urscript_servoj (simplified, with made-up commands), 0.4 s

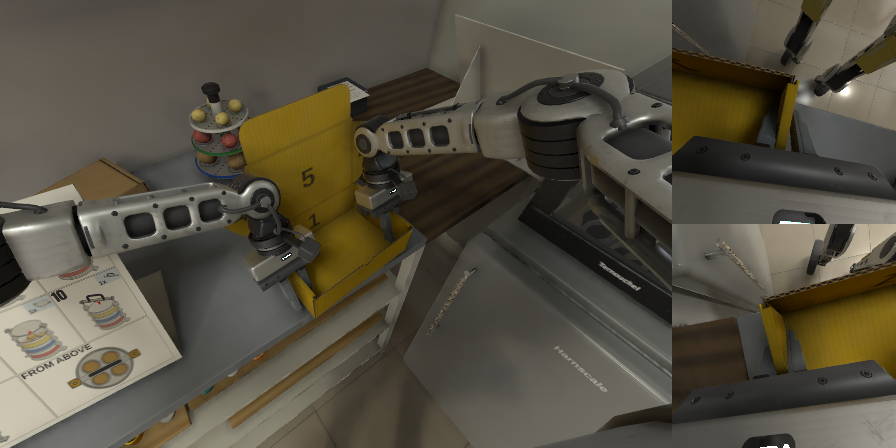R joints 82 17 -119 53 106 -82 6, 480 -199 20, -33 -18 -93, -47 88 0, 9. L joints 67 18 -95 82 -84 74 -92, 363 3 23, -36 -22 -91, -48 88 -2, 18. Torso joints 469. Base. Head -10 50. Camera 111 -14 518, 64 -11 -76, -17 -98 0
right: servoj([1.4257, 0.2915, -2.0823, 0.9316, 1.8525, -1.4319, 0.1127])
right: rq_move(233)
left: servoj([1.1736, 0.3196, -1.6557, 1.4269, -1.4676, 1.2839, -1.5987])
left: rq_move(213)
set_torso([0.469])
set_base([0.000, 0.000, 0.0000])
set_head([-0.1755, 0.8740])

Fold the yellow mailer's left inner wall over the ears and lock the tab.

right: servoj([1.3767, 0.2186, -2.0870, 0.7625, 1.8870, -1.5301, 0.0441])
right: rq_move(255)
left: servoj([1.1324, 0.3127, -1.6662, 1.3652, -1.4507, 1.2802, -1.6567])
left: rq_move(216)
set_torso([0.467])
set_base([0.000, 0.000, 0.0001])
